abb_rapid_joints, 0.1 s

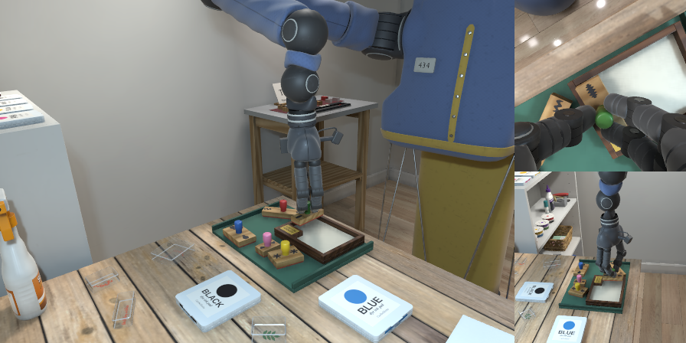R joints 110 26 -112 113 -70 13 124, 676 -48 75, -3 3 -100, 62 78 0, 5, tips 0 -15 176, 15 13 178, -15 12 178. Torso joints 558. Camera 1267 474 441, -61 -71 -34, -74 67 -5
MoveAbsJ [109.7,25.8,-112.4,112.9,-69.6,12.7,124.1], vmax, fine, tool0;
g_MoveTo 5.0;
Set_thumb [0.0,-15.2,176.4];
Set_index [15.2,12.9,178.3];
Set_middle [-15.2,11.8,177.8];
Set_torso [558.1];

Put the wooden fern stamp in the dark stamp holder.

MoveAbsJ [109.4,25.8,-112.5,112.7,-69.5,12.5,123.9], vmax, fine, tool0;
g_MoveTo 0.0;
Set_thumb [0.0,-11.1,175.1];
Set_index [15.2,9.8,177.1];
Set_middle [-15.2,9.6,176.9];
